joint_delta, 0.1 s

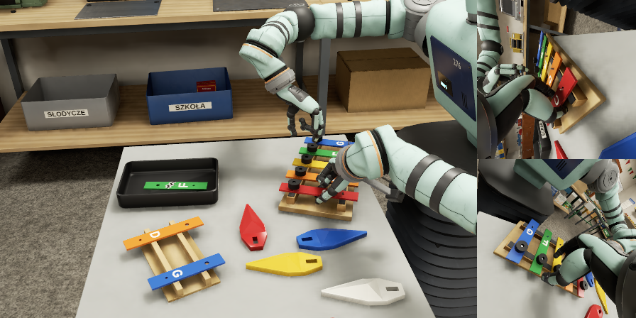R joints 98 36 -66 86 153 -100 -41, 461 24 878, 0 0 -100, -79 62 0, 22, tips 13 15 104, 13 64 105, 5 37 62. L joints 42 79 -29 132 99 -53 -40, 464 176 826, 53 -9 -84, 17 99 0, 0, tips 15 -30 103, 15 -47 103, 6 -38 53. Torso joints 129. Camera 669 954 1395, -6 -85 -52, -100 9 -4

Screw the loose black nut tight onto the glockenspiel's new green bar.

R494510502539490518516499t500500500i500500500m500500500 L499499498501493500505499t502487496i501510497m500500500
